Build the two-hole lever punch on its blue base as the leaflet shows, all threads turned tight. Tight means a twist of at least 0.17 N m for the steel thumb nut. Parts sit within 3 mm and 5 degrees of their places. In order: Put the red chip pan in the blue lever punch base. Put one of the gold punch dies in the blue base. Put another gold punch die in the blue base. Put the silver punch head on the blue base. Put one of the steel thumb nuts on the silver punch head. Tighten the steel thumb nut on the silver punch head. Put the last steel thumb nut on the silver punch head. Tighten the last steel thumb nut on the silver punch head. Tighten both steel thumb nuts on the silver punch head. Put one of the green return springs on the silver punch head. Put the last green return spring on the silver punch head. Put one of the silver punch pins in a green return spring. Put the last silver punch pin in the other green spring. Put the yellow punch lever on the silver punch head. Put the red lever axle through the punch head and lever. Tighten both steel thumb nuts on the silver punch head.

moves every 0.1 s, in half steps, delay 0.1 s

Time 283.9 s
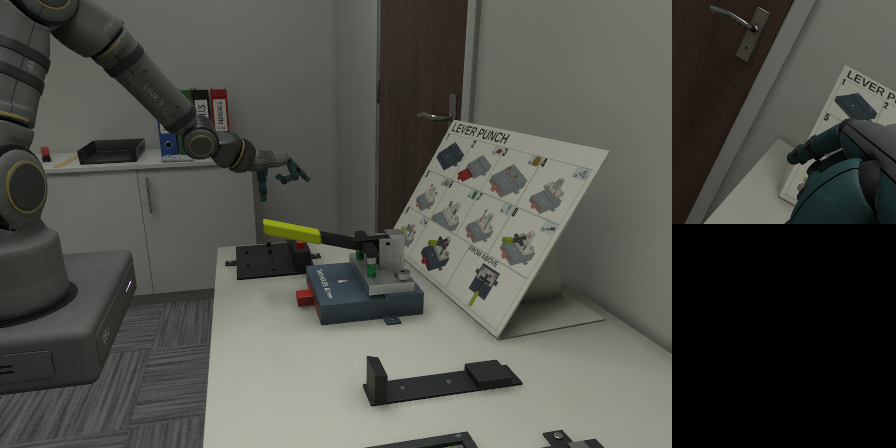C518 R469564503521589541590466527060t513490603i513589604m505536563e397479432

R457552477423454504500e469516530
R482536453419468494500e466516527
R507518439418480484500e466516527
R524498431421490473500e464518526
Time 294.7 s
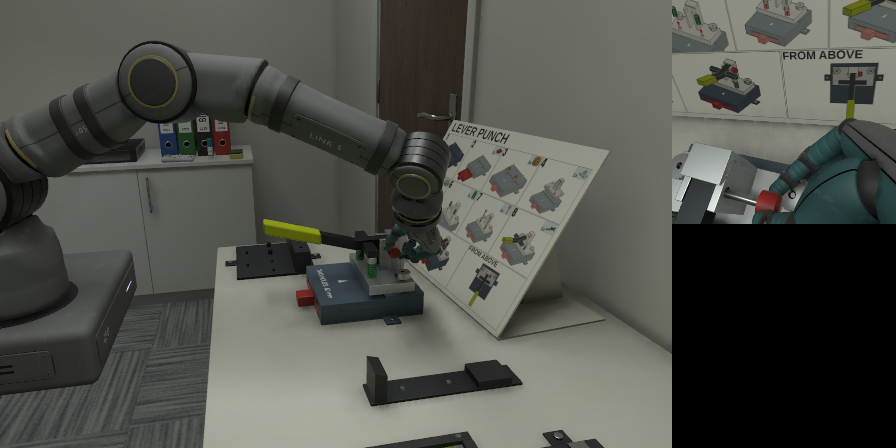C518 R520572432449558563581557513006t513527604i513553606m505537555e448507402

R494500525
R495500524
R496498519
R498498516
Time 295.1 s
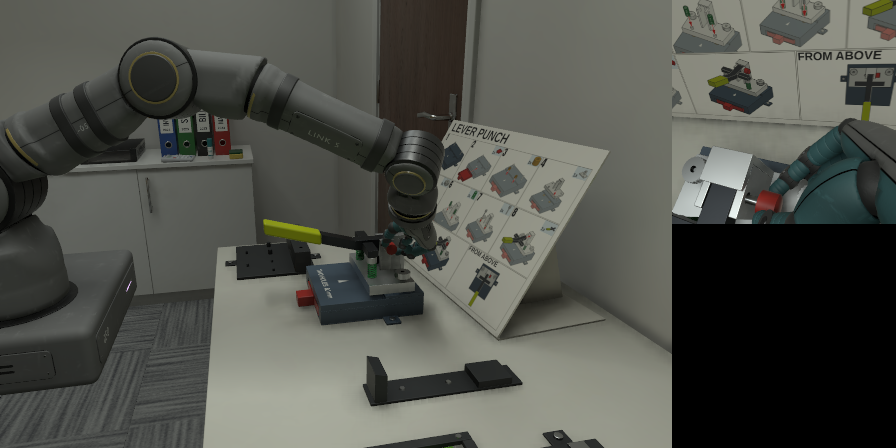C518 R520572437449558563581557513006t513527604i513553606m505537555e447506404

R497498510
hold
hold
hold
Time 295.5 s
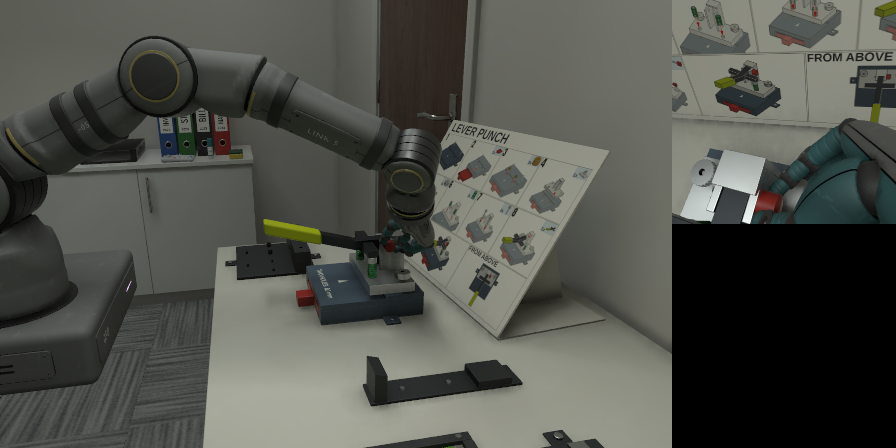C518 R519572439449558563581557513006t513527604i513553606m505537555e447505404

Ri501492498
hold
Rt500503500i500496499
Rt500501500i500501500
Rt500499500
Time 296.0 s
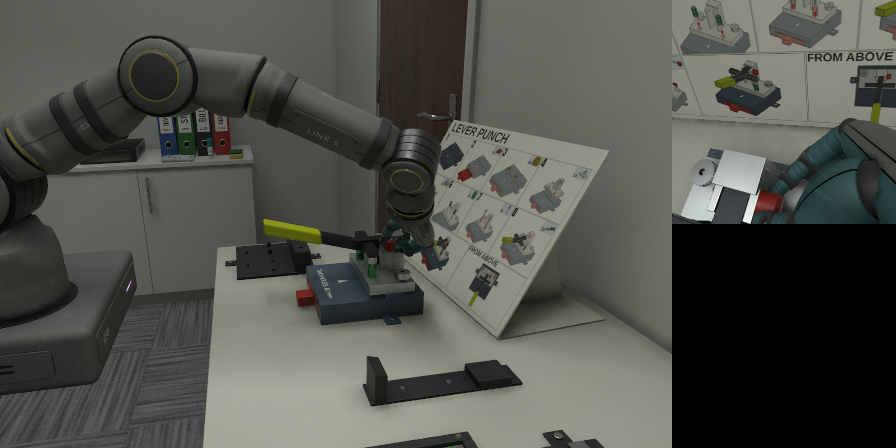C518 R519572439449558563581557513006t513526604i513553606m505537555e447505404

Rt500498500i500502500
R500500500t500497500i500502500
Rt500497500i500503500
Rt500496500i500506500m500499502
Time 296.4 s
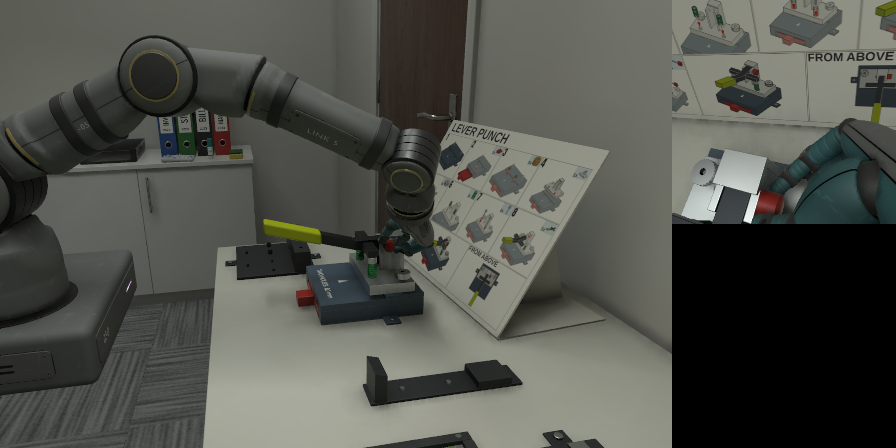C518 R519572439449558563581557513009t513525604i513555606m505537555e447505404

Rt500496500m500499504
Ri500505499m500500505
Rm500500505
R503494492i500500499m500500504
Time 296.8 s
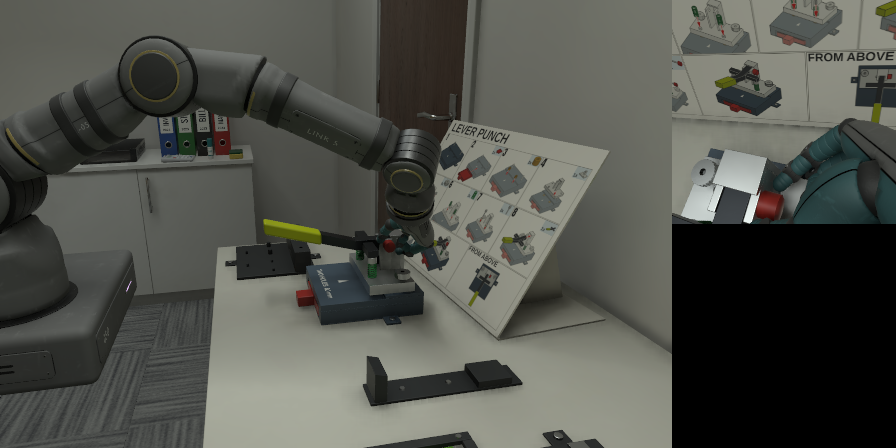C518 R519572439449558563581557513015t513521604i513560606m505536557e447505404

R509484480i500498500
R518462468
R527434463
R530416465
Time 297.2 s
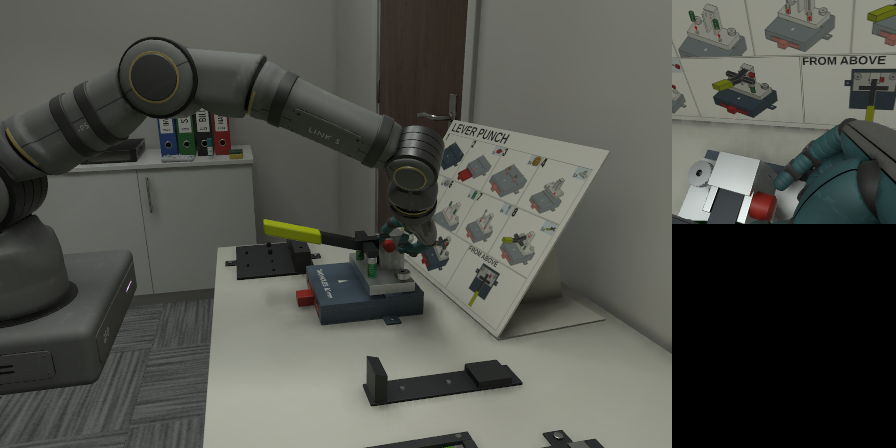C518 R520570437449558563581557513016t513520604i513560605m505536562e448506403

R530408465
R526416470
R522430476
R514452483
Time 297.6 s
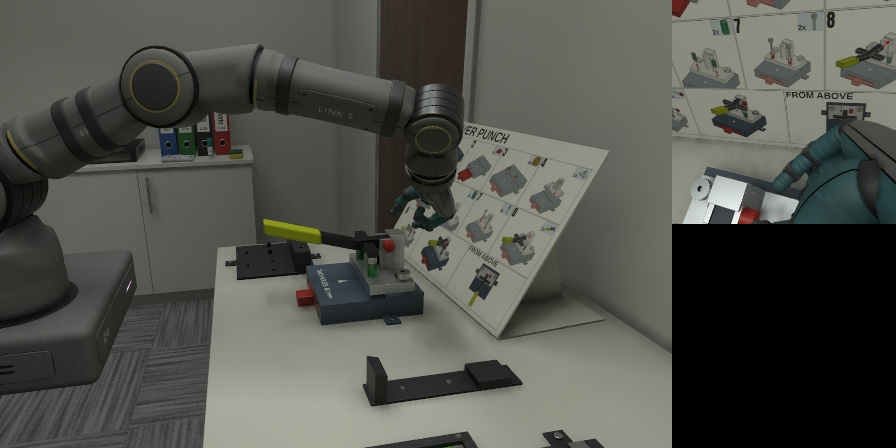C518 R525557431449558563581557513015t513520604i513559605m505536562e449509401

hold
R502488497
hold
hold
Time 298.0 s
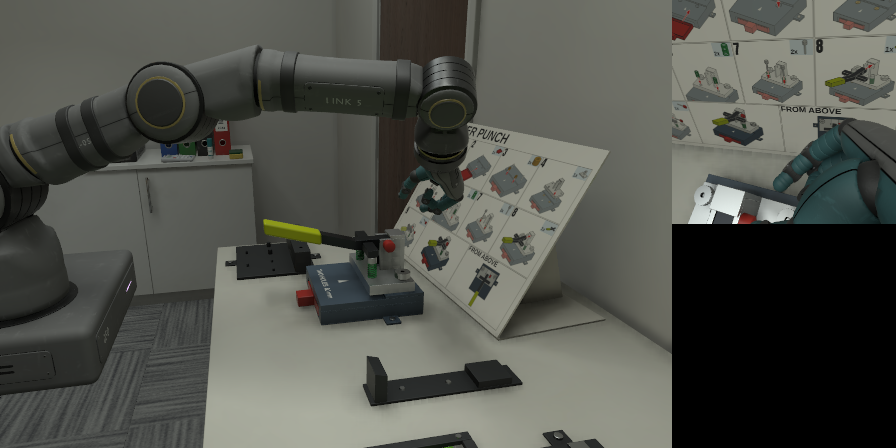C518 R527551429449558563581557513015t513520604i513559605m505536562e451513399

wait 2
Rt500497501i500504502m500500504
Rt500488501i501514502m499505519
Rt500477501i504522501m498524537
Rt500474498i505524498m499541538
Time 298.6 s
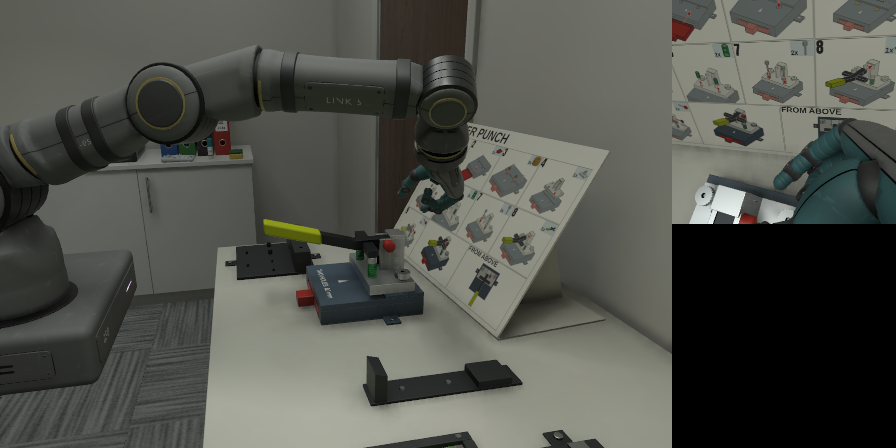C518 R527550429449558563581557513021t512517605i513564607m506536567e451513399

Rt500480497i505517497m498548525
Ri504509498m502534509
Rm502519501
hold
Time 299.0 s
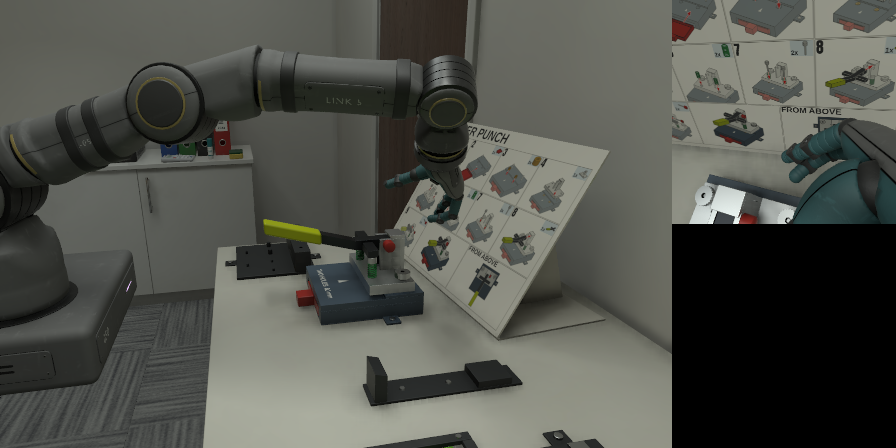C518 R527550429449558563581557513080t512492604i518587605m503582606e451513399

hold
hold
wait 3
R500504500497490490500t500510502i500493501m500495500
R499508502494476481500t500516502i500487501m500489500
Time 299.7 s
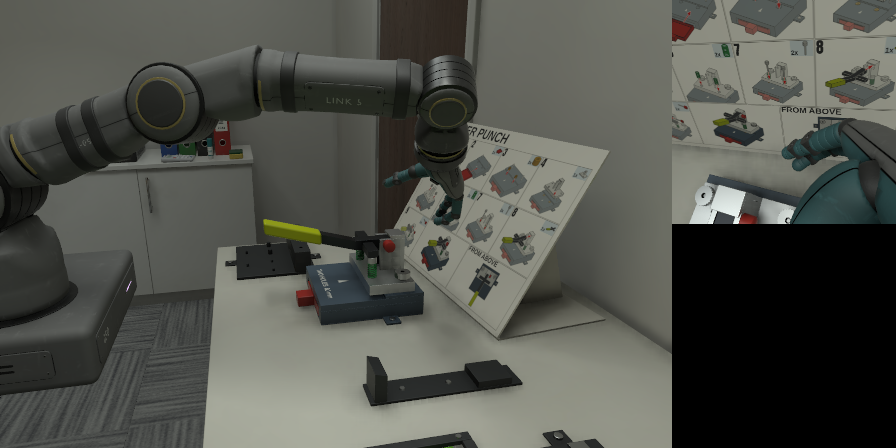C518 R527550429449558563581557513081t512490603i520589604m505590606e451513399

R497512505493466473500t500516501i500486500m500489499
R497514505492462467500t500512500i500489500m500489500
R495516507492460467500t500510500i500489500m500488500
R495516507492460467500i500489500m500488500
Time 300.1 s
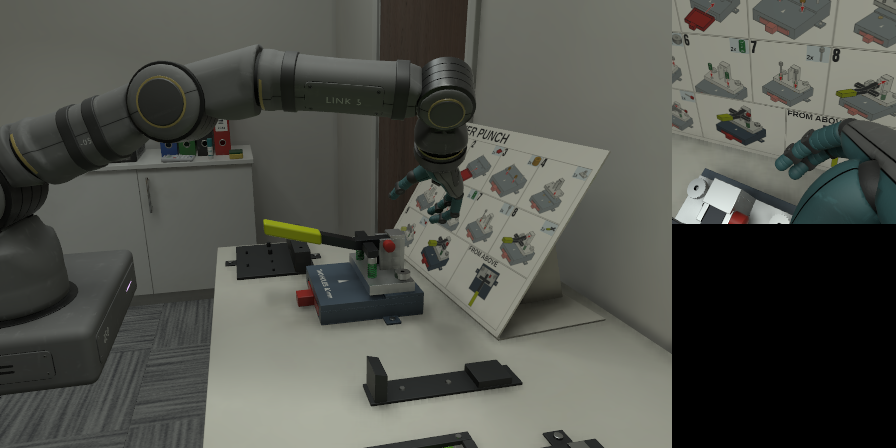C518 R527552429448566554585548523058t512506605i520574605m505578605e450512400

R495516507492460467500t500507500i500495500m500488500
R495516504492460467500i500495500m500495500
R495516504492460467500m500495500
R495516504492460467500t500501500i500499500m500499500
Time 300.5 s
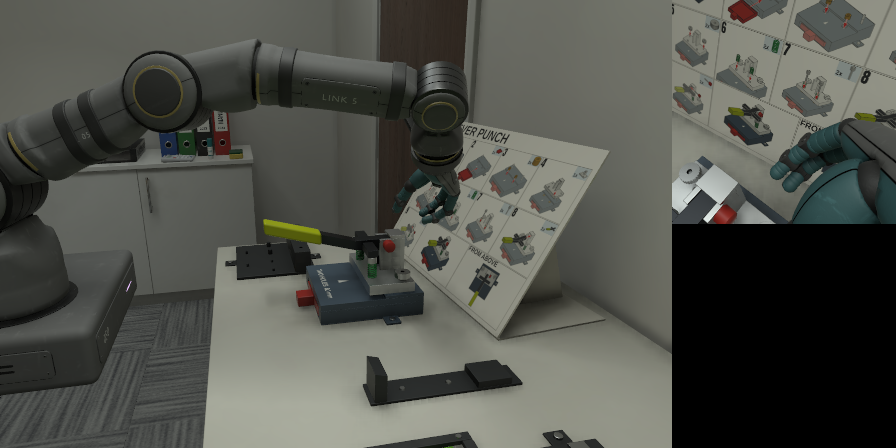C518 R526555430450576541586536538040t512513605i520565605m505566605e449509401

R494516505492460467500t501506499i500497499m500496499
R494516505492460467500t500501500i500499500m500499500e487478511
R492516504492460467500t501507499i500496500m500496499e487476511
R492516504492460467500t500499500i500501500m500501500
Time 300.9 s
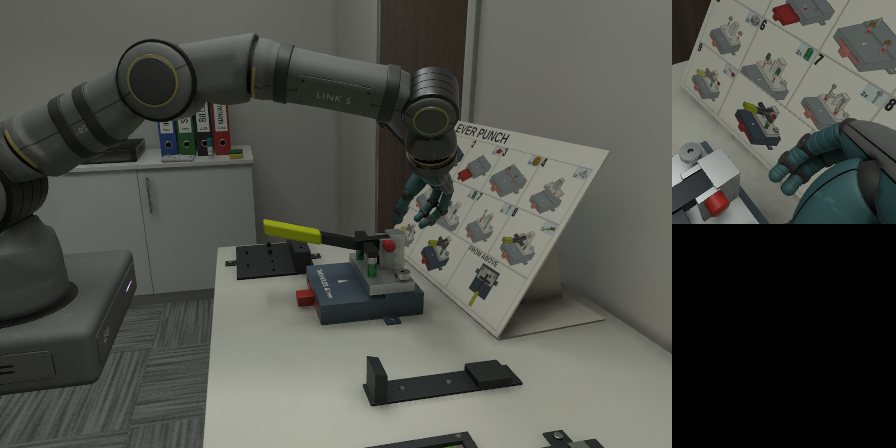C518 R525558430458587526580521557032t513518604i520562605m505562605e447506402

R492516504492460467500
R492516504492460467500
R492516504492460467500t500498500
R493518503492460467500
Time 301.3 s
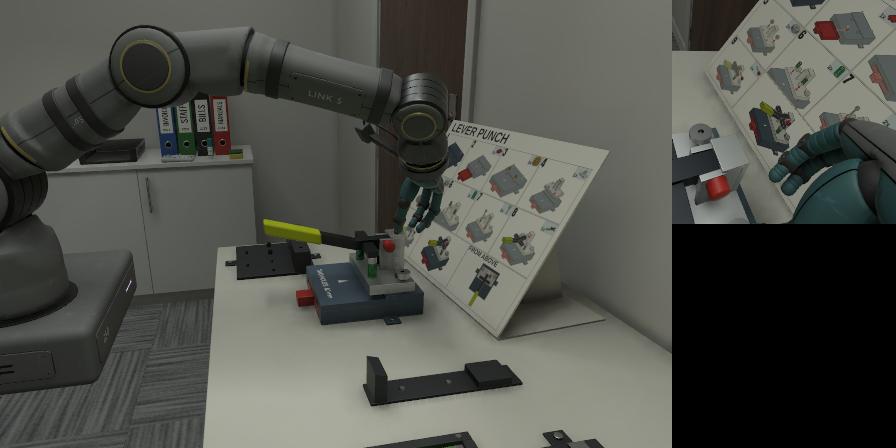C518 R525561431471595514568511572033t513517604i520563605m505563605e445502403

R492518504492460467500
R493518503492460467500
R492518504492462467500
R493516503492464470500
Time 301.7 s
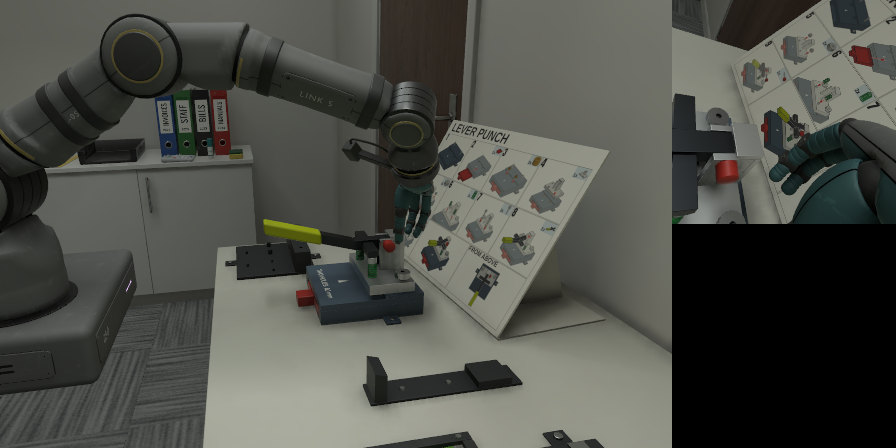C518 R524564431486599504553504585034t513516604i520563605m505563605e443499403

R493512503495474479500
R497506500496484488500
hold
hold
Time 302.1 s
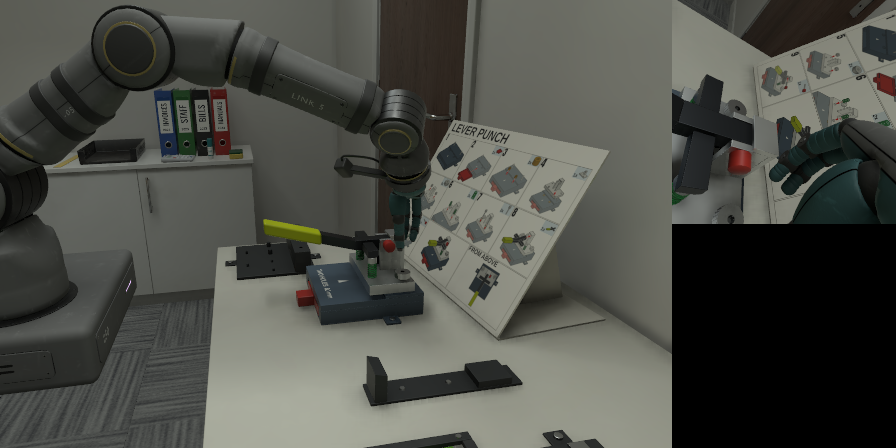C518 R524567432499600500538501592034t513516604i520563605m505563605e442497402

hold
hold
R498510499
R497524500
R497534500502500501500
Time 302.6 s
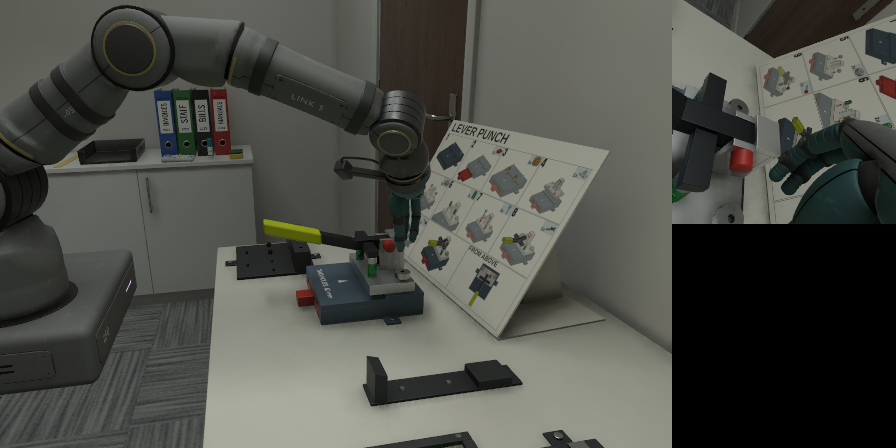C518 R524567432500600499537501593034t513516604i520563605m505563605e442497402

R499538502
R499538502
R499534502
R497524500
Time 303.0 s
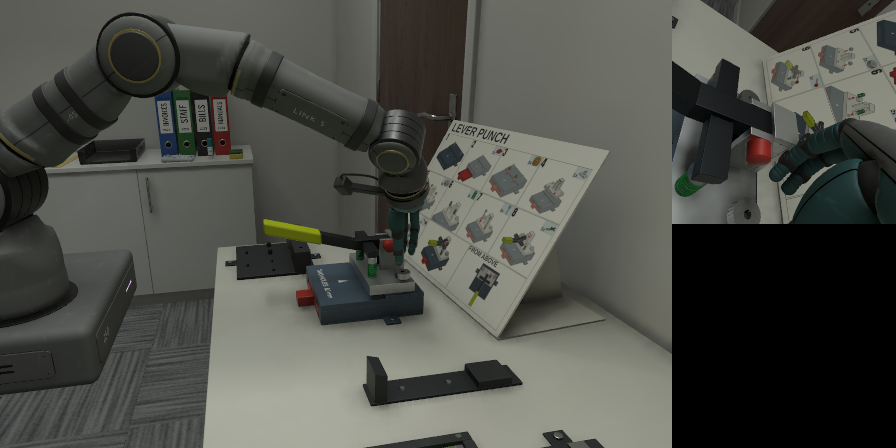C518 R523572432500600500537500593034t513516604i520563605m505563605e443499402

R498514499
hold
hold
hold
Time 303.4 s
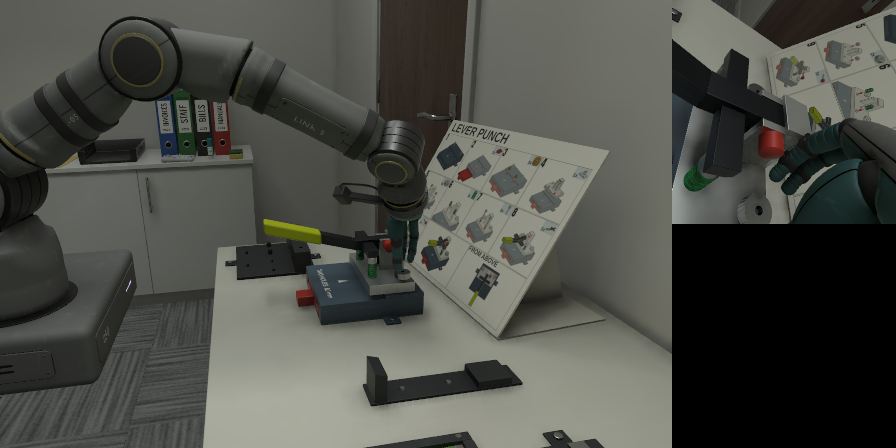C518 R523576432500600500537500593034t513516604i520563605m505563605e444500401

hold
Ri501500500
Ri501500501
R500498503
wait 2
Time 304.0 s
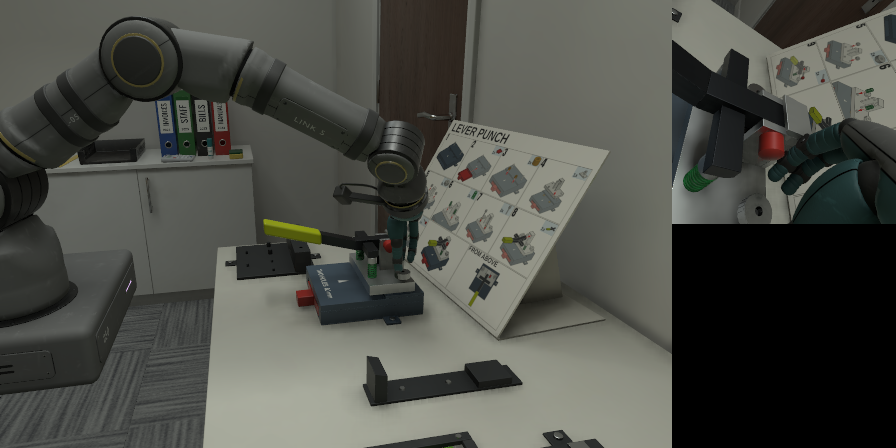C518 R523576432500600500537500593034t513516604i520563606m505563605e444500401

hold
R500508500
R500518500
R500526500
R500526500
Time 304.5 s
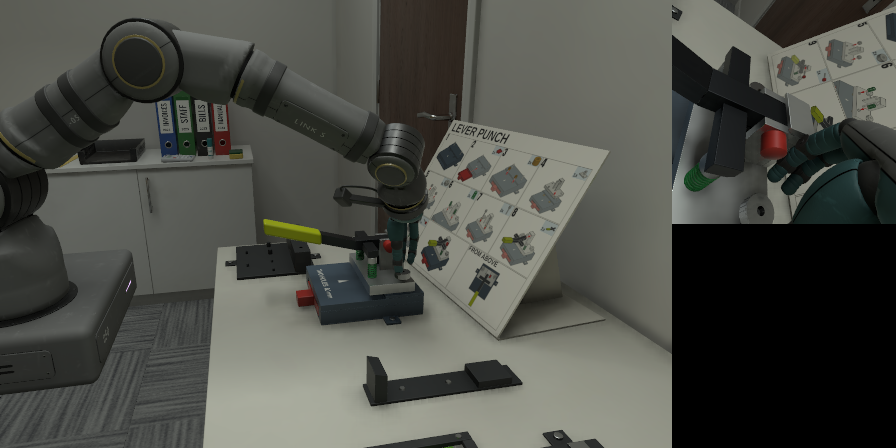C518 R523577432500600500537500593034t513516604i520562606m505563605e444500401

R500520500i500501499
hold
hold
hold
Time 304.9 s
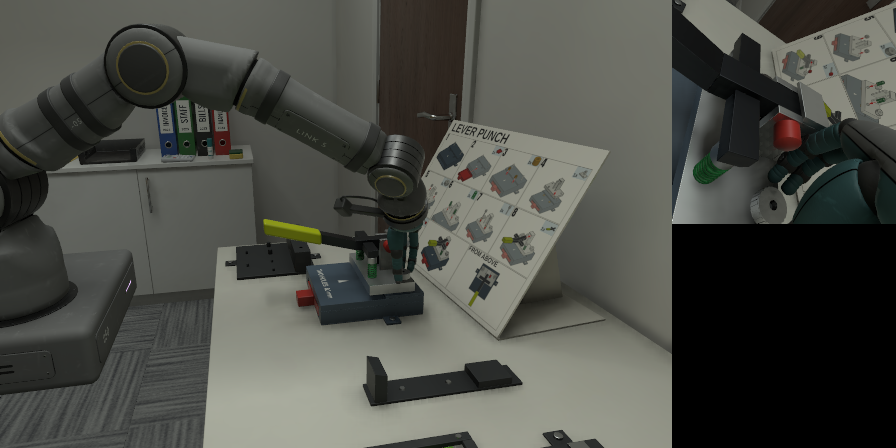C518 R523580432500600500537500593033t513516604i520561605m505563605e445502401

Ri500502500
hold
Rt500504500i500497500m500496500
hold
Rt500504500i500496500m500496500
Rt500504500i500497500m500496500
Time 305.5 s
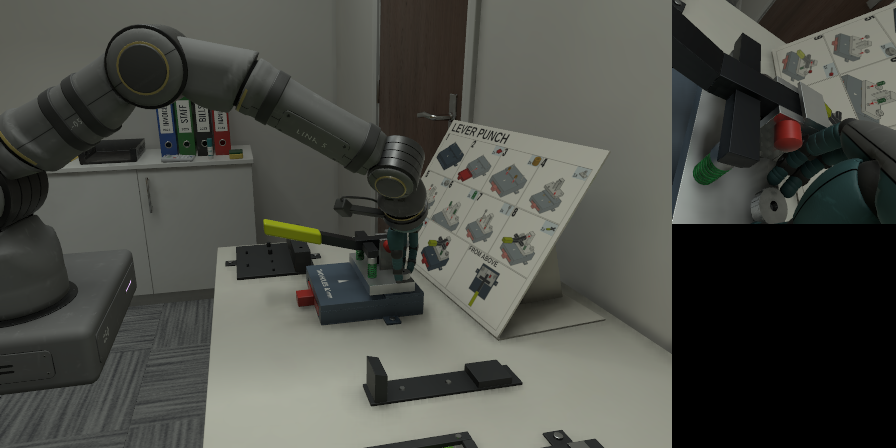C518 R523580432500600500537500593027t513519604i520559605m505560605e445502401

Ri500497500m500496500
Rt500503500i500497500m500496500
R501498498501502498500t500499500i500497500m500496500
Ri500497500m500496500
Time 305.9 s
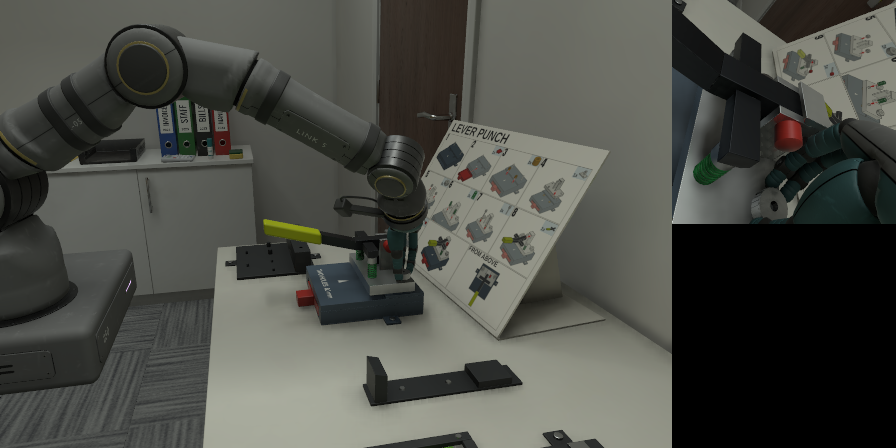C518 R523580432500600500537500593021t513522604i520555605m505555605e445502401

Ri500497500m500496500
R498500499500500500500i500497500m500496500
Ri500496500m500501500
Rt500501500i500501500m500499500
Rt500510498i499497499m500495498
Rt501517495i499494497m500491496
R501500498500510500500t501515496i499494498m500492497
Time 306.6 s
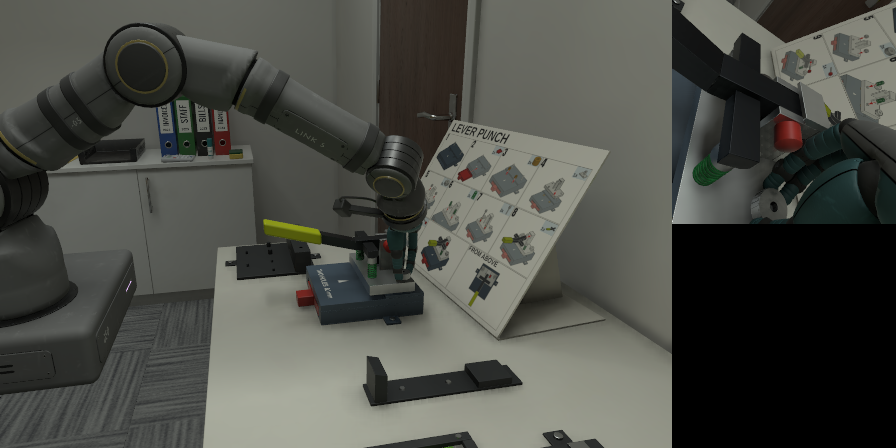C518 R523580432500600500538500592018t513522604i520552605m505553605e445501401

R501498498500528500500t501515496i499493498m499491496
R501498498500546500500
R500498500500558500500
R500498500500554500500
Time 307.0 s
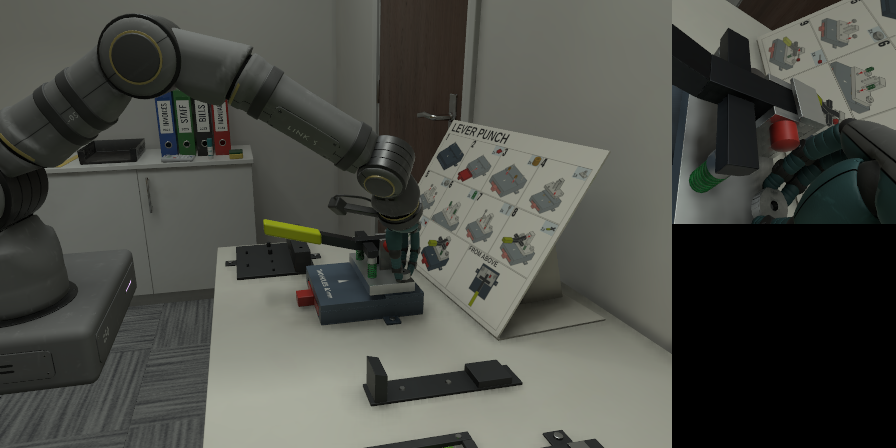C518 R523580432500600500551500586016t512523604i520551605m505552605e443499402

R501498498t504517494i498492497m500491496
Rt506520493i498492497m500489495
Rt507522492i498490496m500488495
hold
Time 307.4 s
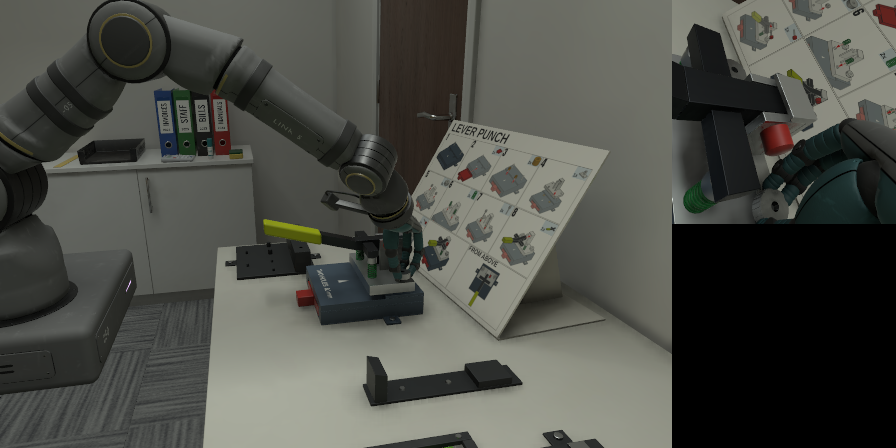C518 R523580432500600500567500575015t510524604i520551605m505552605e440495404

hold
R500498500500514500500t507522492
R498498499500526500500
R498498499500526500500
R498500499500518500500
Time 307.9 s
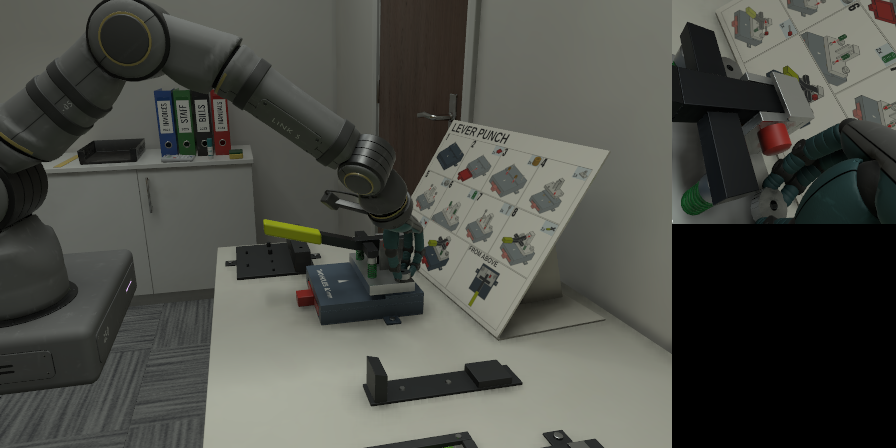C518 R523580432500600500570500571015t510524604i520551605m505551605e440494404

Rt509522492
hold
hold
R500498500500514500500
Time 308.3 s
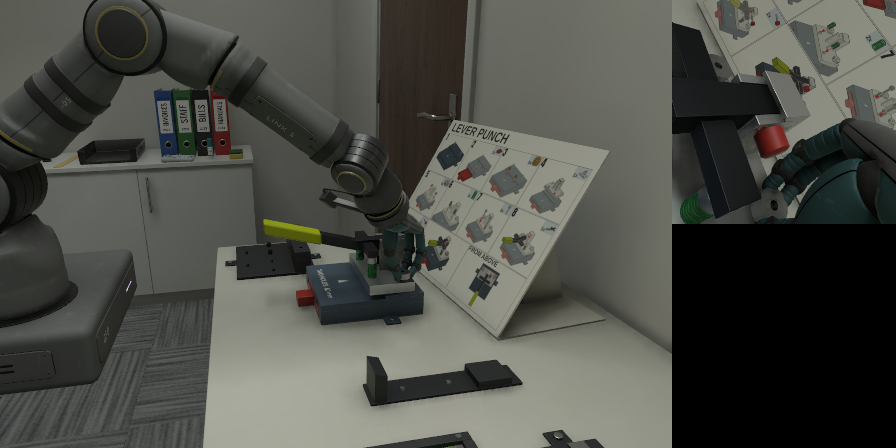C518 R523580432500600500576499565015t509524604i520551605m505551605e439493405

R500498500500526500500t511522492i498489496
R500498500500526500500
hold
hold
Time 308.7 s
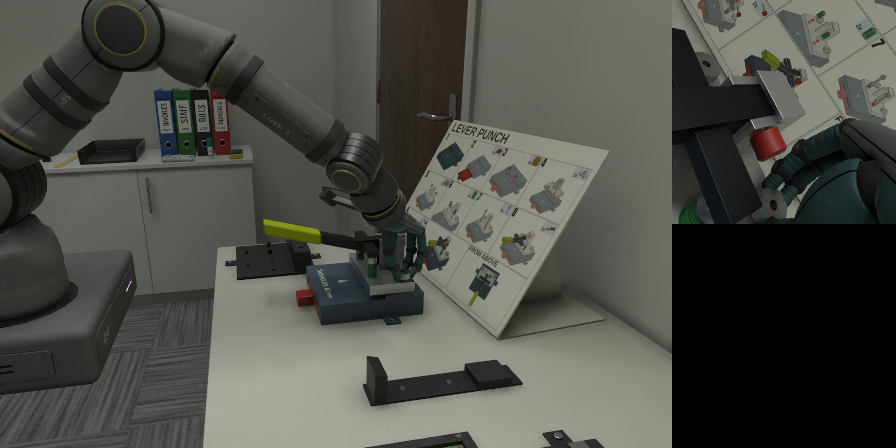C518 R523580432500600500582499557014t509524604i520551605m505551605e438492407

Rt512522492
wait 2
R497498500500514500500t513523491
R499498502500526500500
R499498502500526500500
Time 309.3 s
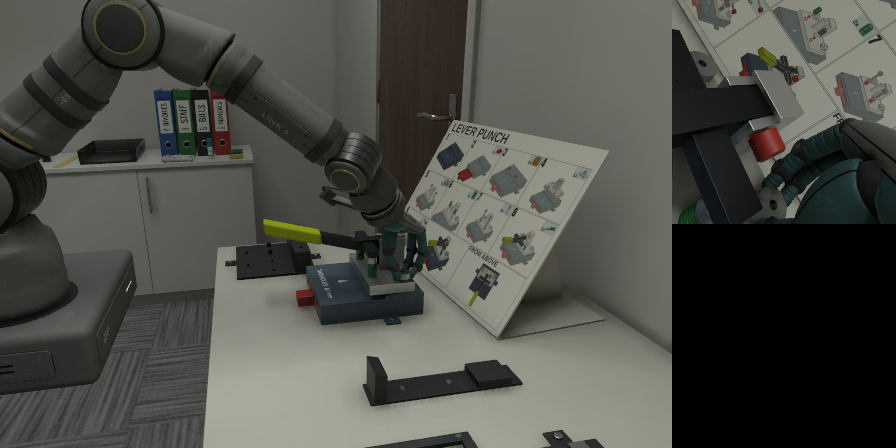C518 R523580432500600500583499555014t509524604i521551605m505551605e437492407

R499498502500518500500t514522491m499488494
hold
Rt515523491
hold
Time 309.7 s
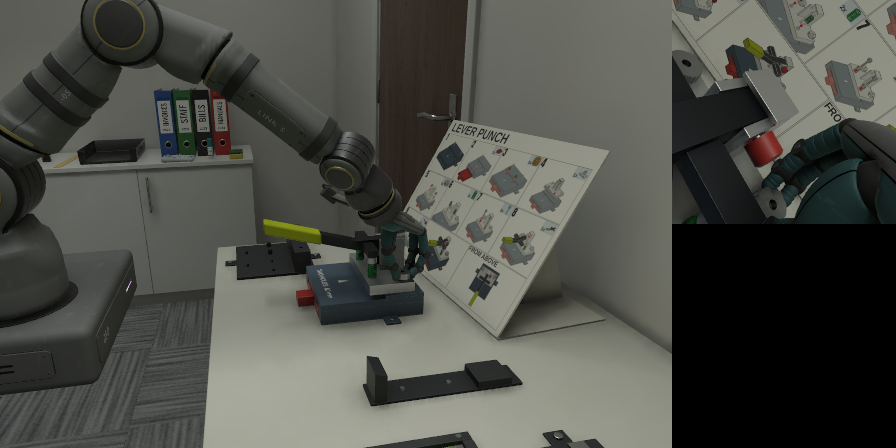C518 R524580432500600500589499546014t509524604i521551605m505551605e436491410

hold
Rt508512497i498494498m500494498
Rt499500500i500499500m500501501
Rt499499500i500501500m500502501
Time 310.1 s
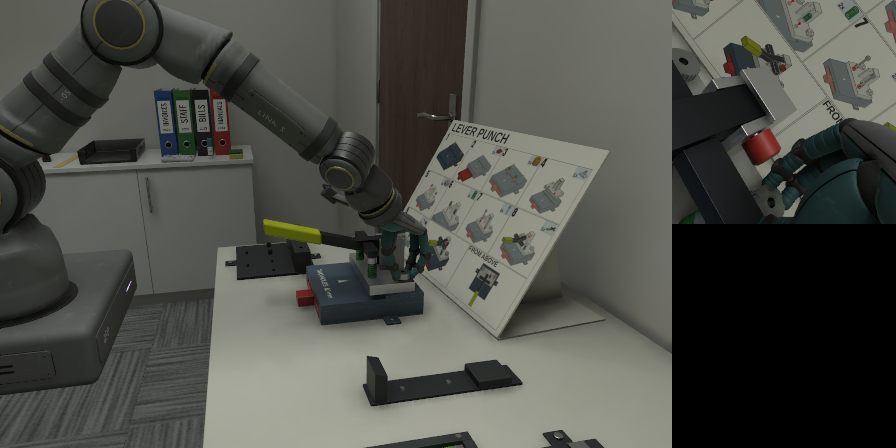C518 R524580431501600500589499546014t510524604i521552605m504550604e436491410

Rt500498500m500503500
Rt501498500i500502500m500503500
Rt501498500i500503500m500503500
Rt503492500i500509500m501510499
